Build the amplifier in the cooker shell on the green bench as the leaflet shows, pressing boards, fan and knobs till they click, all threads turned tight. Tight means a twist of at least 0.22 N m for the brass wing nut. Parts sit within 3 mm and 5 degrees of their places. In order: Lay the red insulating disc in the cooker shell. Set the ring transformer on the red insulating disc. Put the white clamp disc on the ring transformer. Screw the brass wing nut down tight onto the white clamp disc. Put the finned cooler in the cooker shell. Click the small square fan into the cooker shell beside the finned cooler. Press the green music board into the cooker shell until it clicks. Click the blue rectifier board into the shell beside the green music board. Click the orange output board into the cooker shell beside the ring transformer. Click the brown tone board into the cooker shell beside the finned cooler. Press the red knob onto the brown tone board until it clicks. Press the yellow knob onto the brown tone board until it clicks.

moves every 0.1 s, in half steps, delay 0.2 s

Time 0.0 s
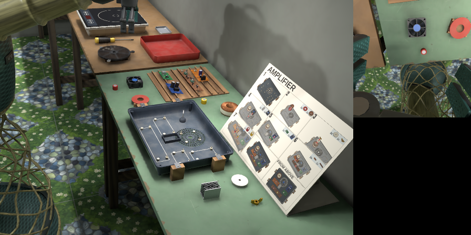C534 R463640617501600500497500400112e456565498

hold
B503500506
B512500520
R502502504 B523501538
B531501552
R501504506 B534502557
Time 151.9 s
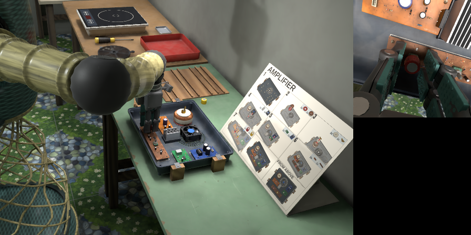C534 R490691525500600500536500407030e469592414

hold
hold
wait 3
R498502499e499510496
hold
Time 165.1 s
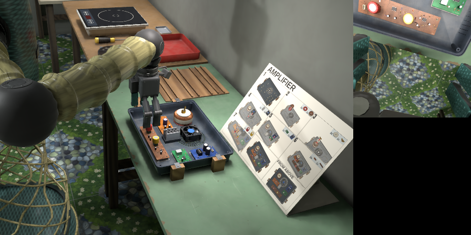C534 R487664497500600500536500407112e440593388

done
